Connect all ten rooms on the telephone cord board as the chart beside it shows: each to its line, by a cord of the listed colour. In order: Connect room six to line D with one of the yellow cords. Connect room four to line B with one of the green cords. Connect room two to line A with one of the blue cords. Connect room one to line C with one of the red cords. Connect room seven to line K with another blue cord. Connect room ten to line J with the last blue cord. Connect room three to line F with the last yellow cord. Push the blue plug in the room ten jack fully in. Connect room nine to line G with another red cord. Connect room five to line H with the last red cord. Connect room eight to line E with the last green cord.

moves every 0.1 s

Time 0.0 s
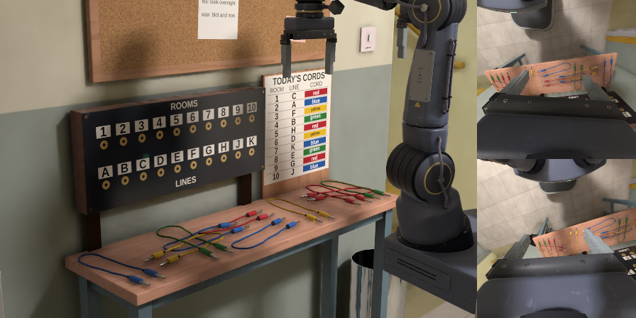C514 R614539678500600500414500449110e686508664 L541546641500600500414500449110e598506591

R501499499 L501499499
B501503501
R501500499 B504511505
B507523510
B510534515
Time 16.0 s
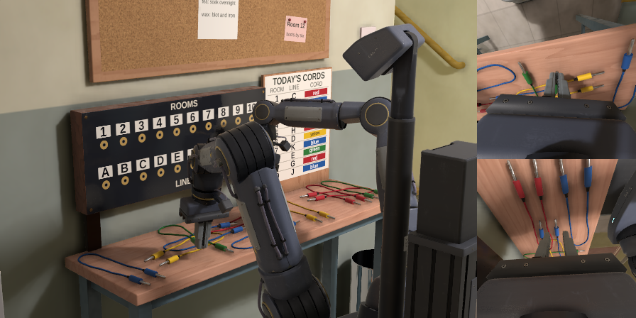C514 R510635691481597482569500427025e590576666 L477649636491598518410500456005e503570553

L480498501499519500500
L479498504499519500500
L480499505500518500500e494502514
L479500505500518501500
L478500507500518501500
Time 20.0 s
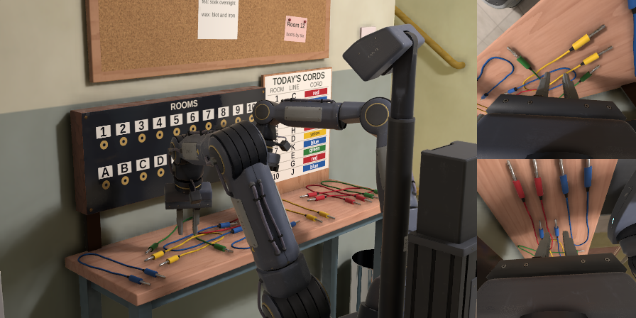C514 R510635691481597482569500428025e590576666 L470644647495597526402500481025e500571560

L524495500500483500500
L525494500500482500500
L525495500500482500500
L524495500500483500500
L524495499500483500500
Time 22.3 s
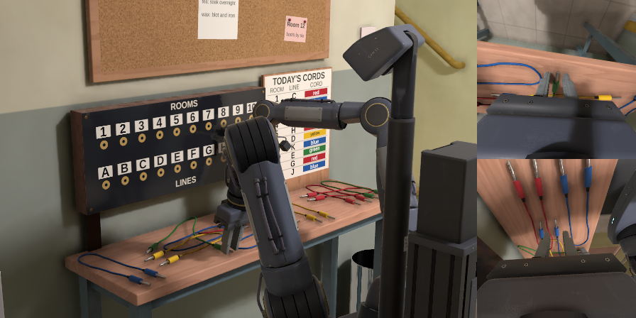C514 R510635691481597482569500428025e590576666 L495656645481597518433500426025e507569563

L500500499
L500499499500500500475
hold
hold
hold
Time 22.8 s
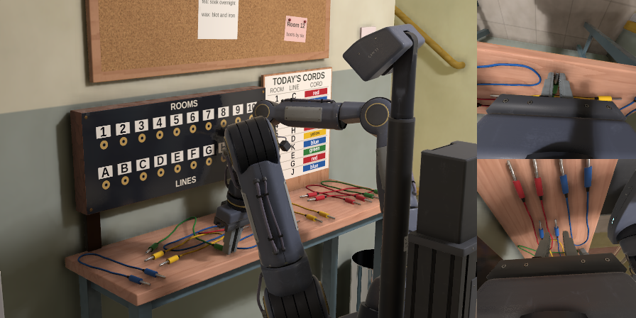C514 R510635691481597482569500428025e590576666 L495656645481597518433500426006e507569563

hold
hold
hold
L499493499499501500500
L497487498498504499500
L494487497496509497500
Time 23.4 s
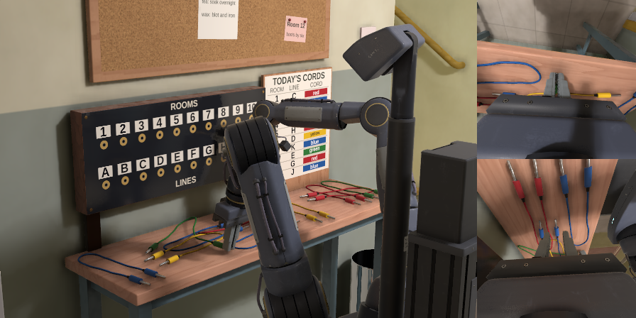C514 R510635692481597482569500428025e590576666 L494653645482597516431499428005e506569562

L491491496495514495500
L488494495494516495500
L487495495494517496500
L486495496495517496500
L485496496496518497500
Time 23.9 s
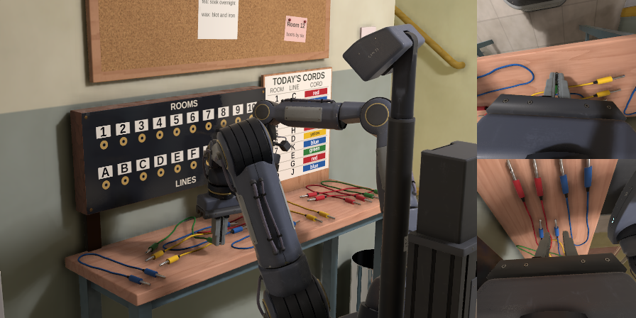C514 R510635691481597482569500427025e590576666 L487650643494599510412500452005e503570563

L484497496497518499500
L483498497498518500500
L482499497499519500500
L483499498500519500500
L483500499501519500500
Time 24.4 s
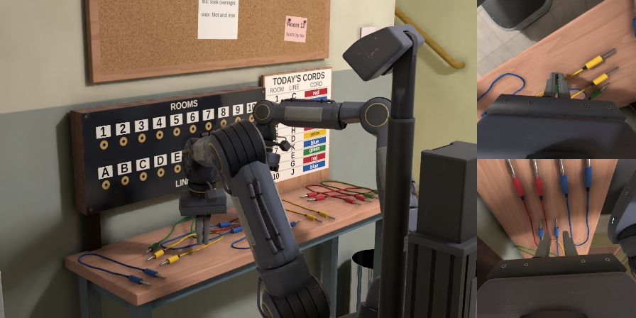C514 R510635691481597482569500428025e590576666 L478649642499600507401500485005e500572564

L482501501502519500500
L483502502503519500500
L484502503504518500500
L484504504505518500500
L485506505506517499500
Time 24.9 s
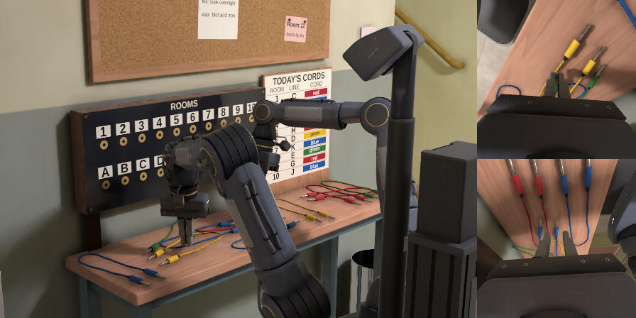C514 R510635691481597482569500427025e590576666 L468651643503599513402500520005e495573565

L489506505506513499500
L493505504506508499500
L497502502503504499500
hold
hold
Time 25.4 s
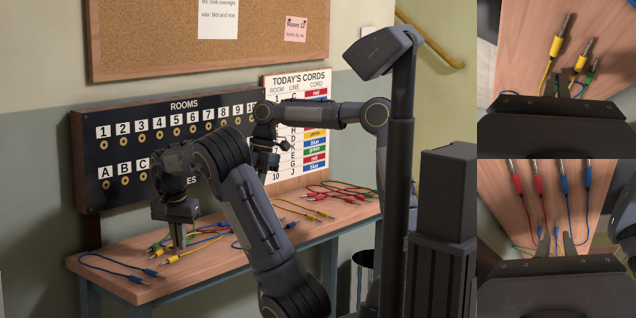C514 R510635691481597482569500428025e590576666 L464653645507598519406500534005e493575566

L501503497503501499500
L501507495505501498510
L501505495504500499509
hold
hold
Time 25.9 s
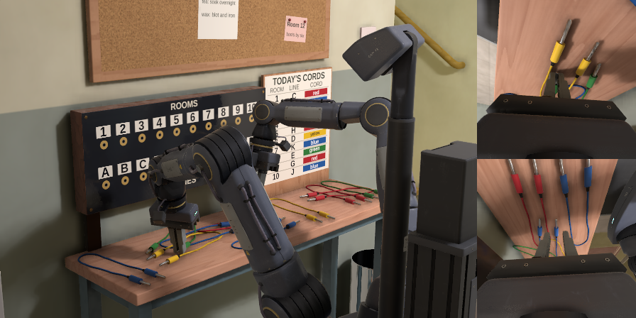C514 R510635691481597482569500428025e590576666 L464655644509597524406500535006e493574563

hold
hold
L500497499500500500511
L498484498500501500500
L493472496500502500500
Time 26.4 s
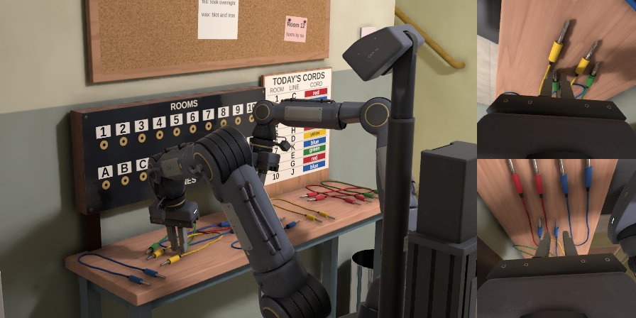C514 R510636691481597482569500428025e590576666 L464652644509597524406500535014e493574562

L483471492500504500500
R499500498 L474477488500507500500
R494503494500503500500 L469481485500508500500
R490506488500507500500 L470483485500508500500
R488507485500509500500 L482489490
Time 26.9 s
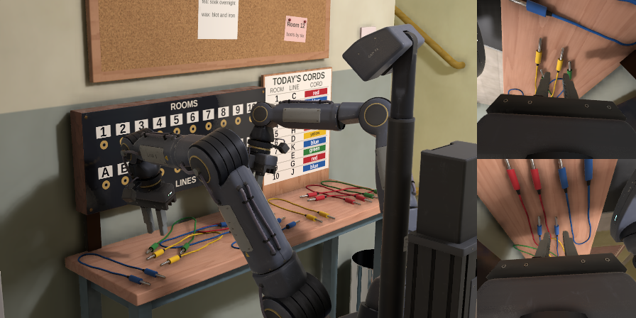C514 R507637689480597483565500424025e589575665 L450640638512597523411500546025e490576562

R488507487500509500500 L494496497
R493504493
L501500500500500500500
R501499499
hold
hold
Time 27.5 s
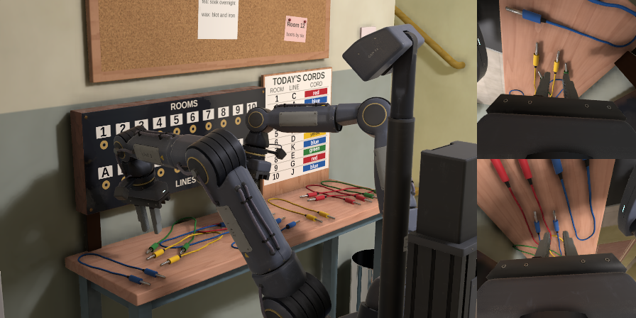C514 R504639685479597485559500419025e588575664 L448639637512597523412500547025e490576562

hold
hold
R501500500
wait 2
R501499500
hold
R502507500 L500507498500501500500
R503521502 L498521496500502500500
R504529503 L497529495500502500500
R503529502500499500500 L498528496500502500500
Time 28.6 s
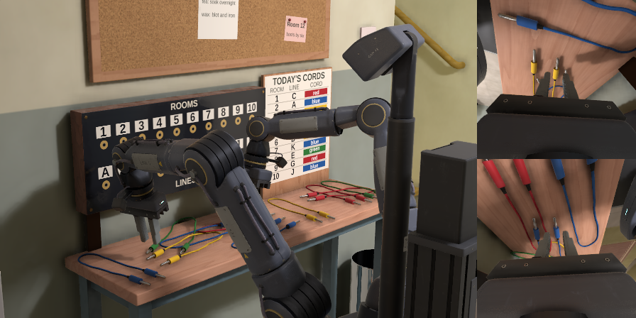C514 R504647686479597484559500419025e588576665 L447647636513597522413500549025e488577562

R503524501 L499524497
R502518500 L500520498
R501512500 L501512499
hold
hold
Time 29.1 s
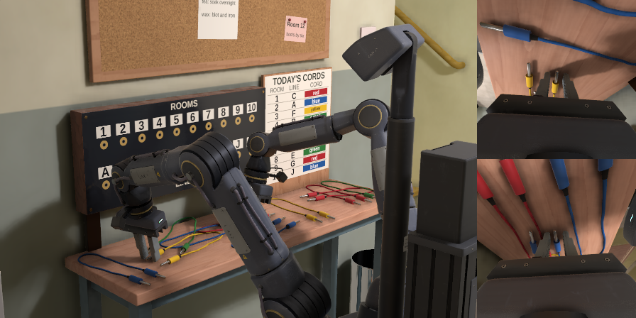C514 R505656687479597484560500420025e587577667 L447656635513597522413500550025e487578563

R501499499501500500475 L500499499500501500475
hold
L501500500
hold
L501499500
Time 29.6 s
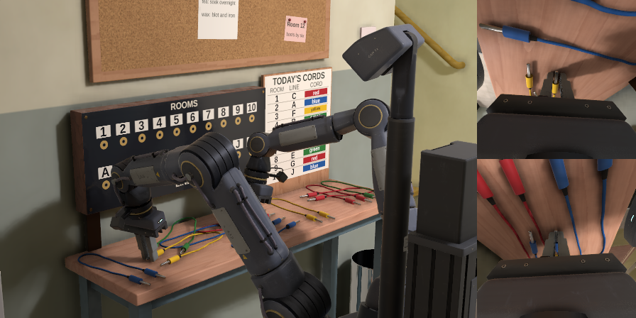C514 R505656687480597485560500420005e587577667 L447656635514597522414500551007e486578563

hold
R501498500 L501498500
R501493500 L501492500499500501500
R500486500502500498500 L501486500497500502500
R499483499505500493500 L503483501494500504500
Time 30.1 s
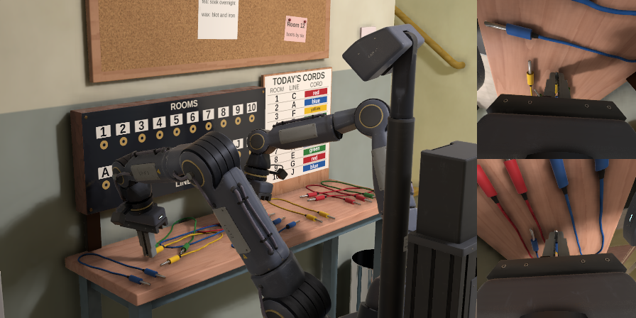C514 R505653687481597486560501420005e587576666 L447653635512597520414500551005e487577563

R499483497508500490500 L505485502492500505500
R497487496507500491500 L507490505494501504500
R494490494505499493500 L509495507496502503500
R491495492503499496500 L511498509498502501500
R490498490502499498500 L512499509500503500500
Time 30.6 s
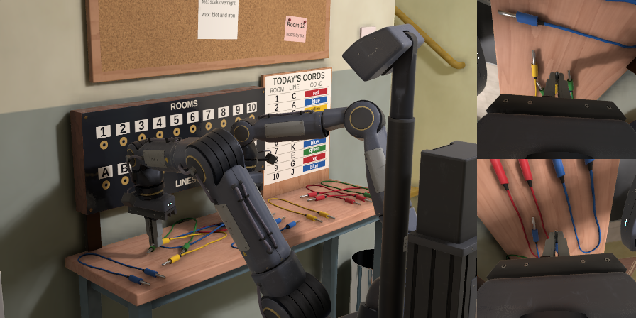C514 R502647684495600497560500420005e579577663 L451649638506599510415500553005e489577567

R489500489501498500500 L510499507
R489500489500498501500 L507499505500501500500
R491500491 L504499503
R493500494500499500500
hold
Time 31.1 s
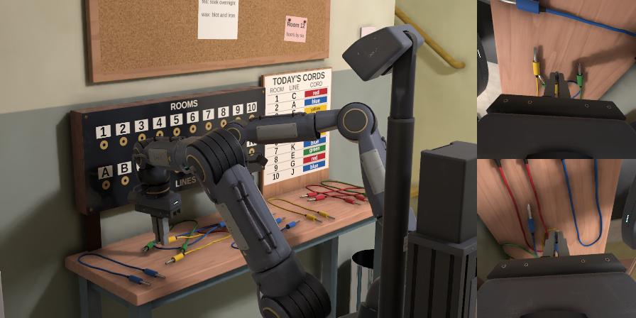C514 R496647679496600497563500422005e574578661 L454649641507599510416500555005e489577568

R500499498
R501499499
hold
R501500500499500501500
R499505499497500503500 L503499501500501500500
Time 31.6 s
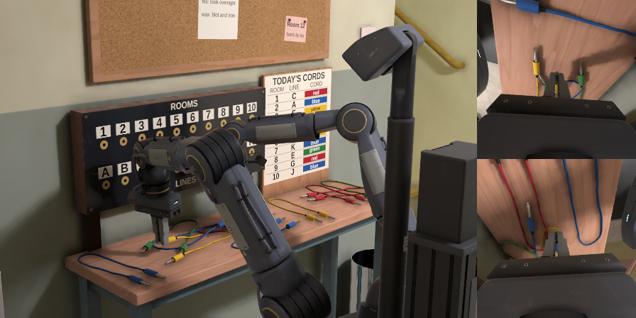C514 R496647679495600497563500422005e574578662 L454649641507599510416500555005e489577568

R498510498495500505500 L505499503
R497512498494499507500 L505500504500502500500
R497511498494499508500e505500505 L505500504
R497511498494500507500
R497510498495500507510
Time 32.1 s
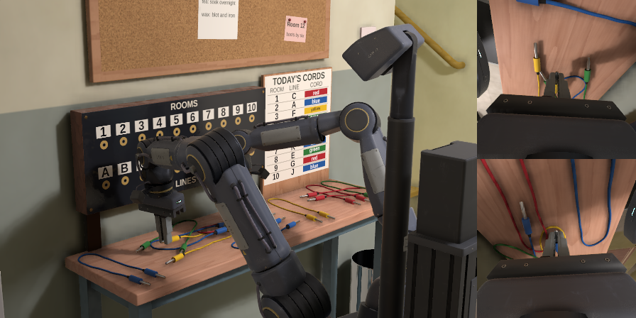C514 R494654678484598486563500423005e577578664 L456649643507599510417500556005e489577569

R499506499497499504500
hold
hold
hold
hold
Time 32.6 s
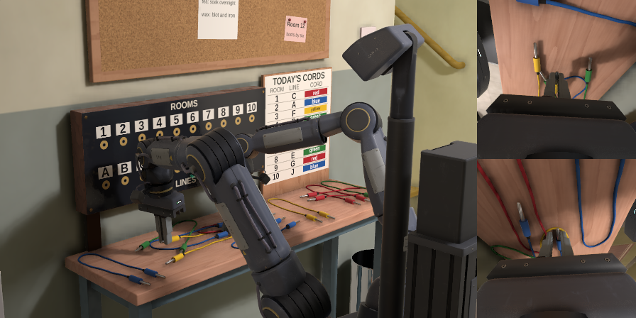C514 R494655678480597483564500423015e578579666 L456649643507599510417500556005e489577569

R501498500
R500489499500500501500
R499477498499500502518
R494469493495499505500
R488467488491498509500 L501498500501501500500
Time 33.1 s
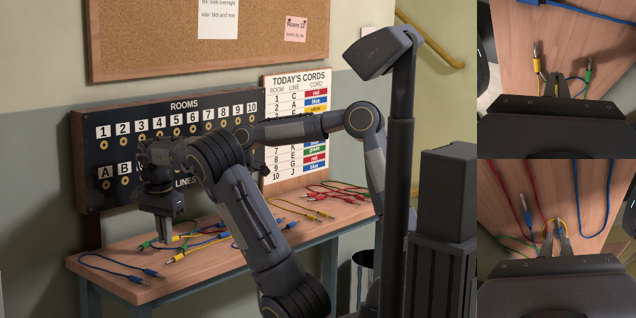C514 R492647677477595480565500424020e580578665 L456649643507599510417500556005e489577569

R483472484489497512500 L501494503503505498500
R479479480488497513500 L501491505506509495500
R476491479488497513500 L501490506507511494500
R473499478487497514500 L501490506507511495500
R471504478487497514500 L501493504504507497500
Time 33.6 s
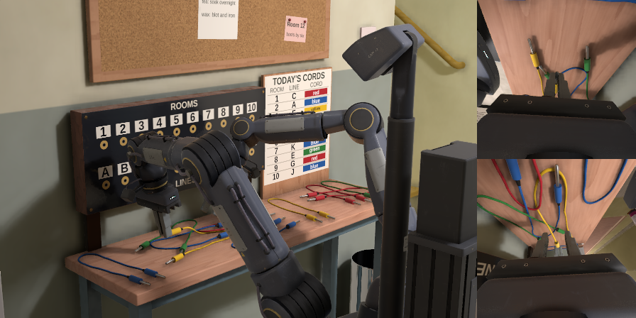C514 R480638666457580458569499428033e580580670 L456645645517597518427500569005e487578568

R472506479488497513500
R477506482490498511500
R484504487493499508500
R492502493496499504500
R498500498
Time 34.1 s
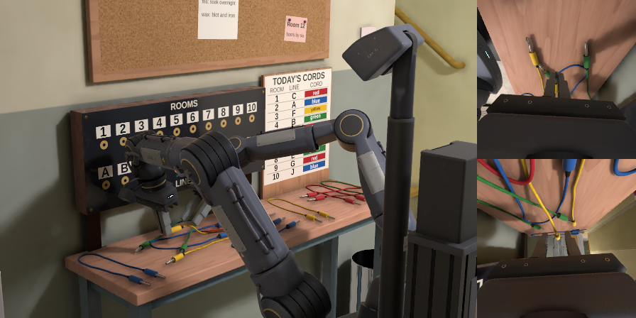C514 R468641658447564445572500430033e575586676 L456644646518597518429500570005e487578568

hold
hold
R495503492
R488506485501501499500
R485507482502501499500
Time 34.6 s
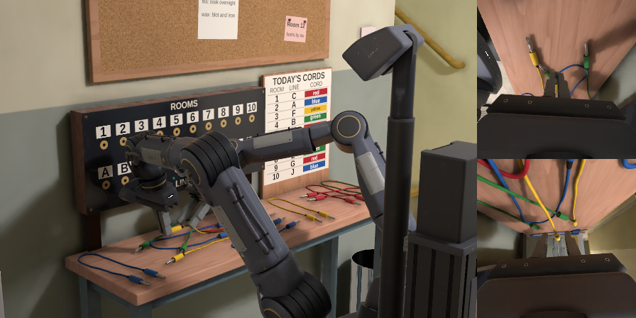C514 R466643655447565445571500430033e572587675 L456644646518597518429500570005e487578568

R486506484502500499500
R491503490
hold
hold
R501499500500500500467
hold
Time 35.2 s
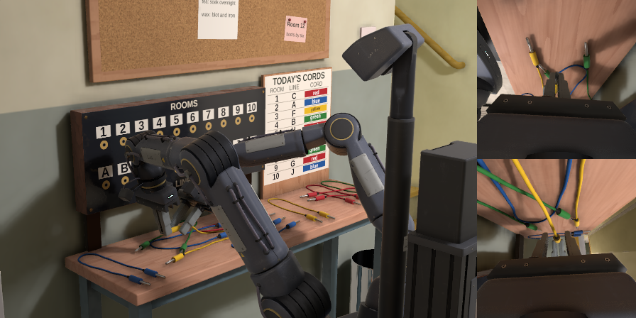C514 R461644651448566447571500430033e568587673 L456644646518597518429500570005e487578568

hold
hold
hold
hold
L502499499500500500520
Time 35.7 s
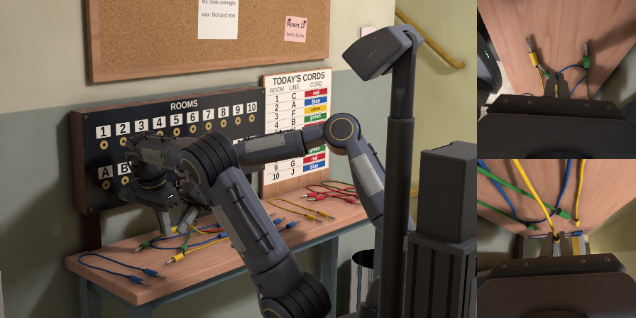C514 R461644651448567446572500430012e568587673 L456644646518597518428500570005e487578568

hold
hold
hold
hold
L501499500
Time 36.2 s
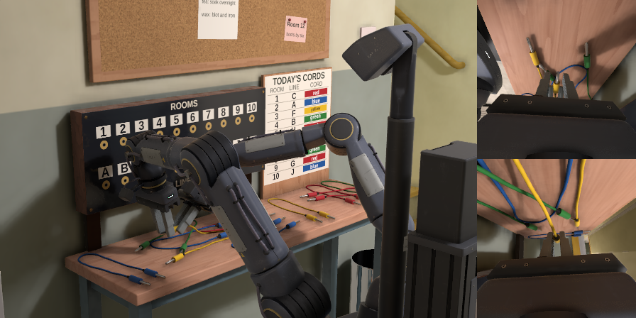C514 R461644651448566447571500430012e568587673 L456644645518597518428500570025e487578568

L500498498
L500490487500497500500
L501483474500493500500
R502499499 L508487464500489500500
L515495462500487500500
